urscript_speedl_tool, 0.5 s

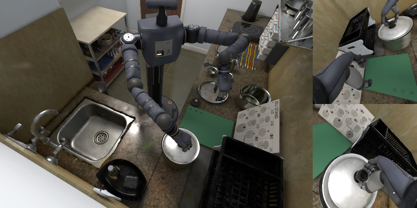R 148 818 328, 1 100 -1, 94 -1 -35, 32, tips 14 23 124, 21 72 125, 4 68 125, -13 64 122, -27 66 109. L 371 723 590, 0 100 0, -9 0 100, 46, tips 15 -17 125, 24 -77 125, 7 -77 126, -10 -40 66, -21 -39 60. Base. Camera 1028, 1 81 59, 100 -1 0

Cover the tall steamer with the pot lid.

speedl(in_tool([0.000, 0.000, 0.000, 0.00, 0.00, 0.00]), a=5) # right
rq_move(96) # right
set_thumb([0.000, -0.027, 0.000]) # right
set_index([-0.001, 0.027, 0.000]) # right
set_middle([0.000, 0.031, 0.002]) # right
set_ring([0.000, 0.040, 0.000]) # right
set_little([0.000, 0.040, 0.000]) # right
speedl(in_tool([0.000, 0.000, 0.000, 0.00, 0.00, 0.00]), a=5) # left
rq_move(133) # left
set_thumb([0.000, 0.000, 0.000]) # left
set_index([0.000, 0.000, 0.000]) # left
set_middle([0.000, 0.000, 0.000]) # left
set_ring([0.000, 0.000, 0.000]) # left
set_little([0.000, 0.000, 0.000]) # left
set_base([0.000, 0.000, 0.000])
